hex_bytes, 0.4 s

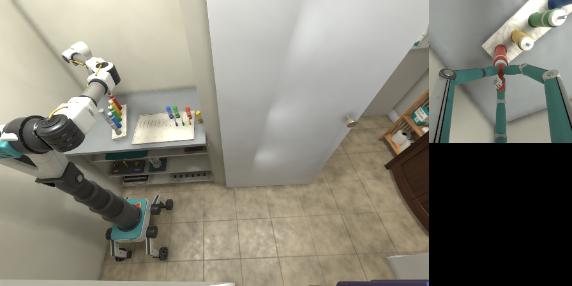R -822 797 1082, -2 100 1, -83 -1 -56, 9, tips 0 -10 199, 9 6 199, -10 6 199. Base. Camera 998, -8 81 59, 100 9 0

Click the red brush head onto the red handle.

8107FB7F9800800800FFF800800800800800800800800800800800800
